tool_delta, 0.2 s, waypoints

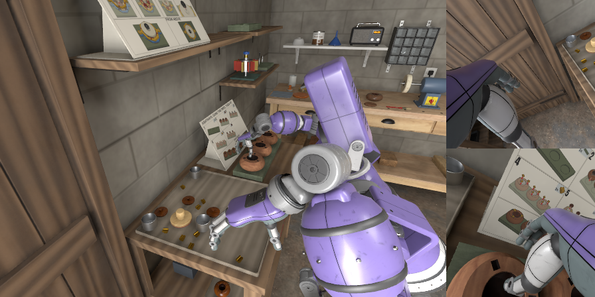R 102 655 1121, 3 100 -2, -75 4 65, 57, tips 15 11 124, 24 83 126, 6 83 126, -10 40 66. L 39 390 329, 0 100 0, 98 0 -22, 96, tips 15 12 123, 21 -106 124, 4 -106 125, -13 -107 122. Base. Camera 1592, -1 49 87, 100 2 0

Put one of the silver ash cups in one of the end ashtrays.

R520498488500500502516t500492500i500508500m501508500r500500500 L500500500 B500500500
